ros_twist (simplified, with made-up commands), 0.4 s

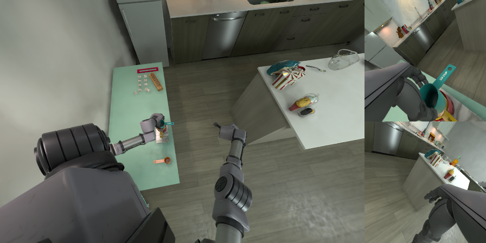R 617 89 207, 0 0 -100, 100 0 0, 96, tips 15 -12 123, 26 105 124, 5 106 125, -16 106 122, -40 102 103. L 278 445 161, 0 1 -100, -78 -62 0, 58, tips 15 -8 124, 24 -80 126, 5 -81 125, -12 -43 56, -28 -40 51. Base. Camera 195 48 1030, 24 33 -92, 81 -59 0

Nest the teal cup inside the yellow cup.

right_twist: {linear: {x: 0.000, y: 0.000, z: 0.000}, angular: {x: 0.00, y: 0.00, z: 0.00}}
right_gripper: {position: 0.096}
right_thumb: {thumb_x: 0.000, thumb_y: 0.000, thumb_z: 0.000}
right_index: {index_x: 0.000, index_y: 0.000, index_z: 0.000}
right_middle: {middle_x: 0.000, middle_y: 0.000, middle_z: 0.000}
right_ring: {ring_x: 0.000, ring_y: 0.000, ring_z: 0.000}
right_little: {little_x: 0.000, little_y: 0.000, little_z: 0.000}
left_twist: {linear: {x: 0.000, y: 0.014, z: 0.001}, angular: {x: -0.01, y: -0.01, z: -0.75}}
left_gripper: {position: 0.043}
left_thumb: {thumb_x: 0.000, thumb_y: 0.000, thumb_z: 0.000}
left_index: {index_x: 0.000, index_y: 0.000, index_z: 0.000}
left_middle: {middle_x: 0.000, middle_y: 0.000, middle_z: 0.000}
left_ring: {ring_x: 0.000, ring_y: 0.000, ring_z: 0.000}
left_little: {little_x: 0.000, little_y: 0.000, little_z: 0.000}
cmd_vel: {linear: {x: 0.000, y: 0.000}, angular: {z: 0.000}}
